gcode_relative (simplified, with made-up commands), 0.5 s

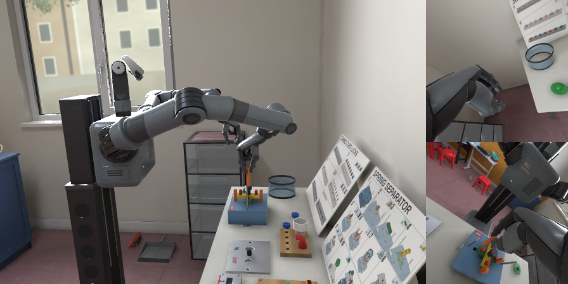R 520 -92 203, -1 1 -100, -99 14 1, 0, tips 16 38 124, 24 55 125, 6 45 63, -14 43 56. L 461 330 212, 0 1 -100, -96 -27 0, 21, tips 17 -28 123, 25 -66 125, 6 -66 125, -13 -40 67. Base. Camera 479 -1294 573, -7 97 -22, 100 6 -5

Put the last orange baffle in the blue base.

T1 G91 G1 X-3.4 Y4.4 Z-42.1 A-0.7 B0.8 C-24.5 S0.0
T2 G91 G1 X0.0 Y0.0 Z0.0 A0.0 B0.0 C0.0 S21.5
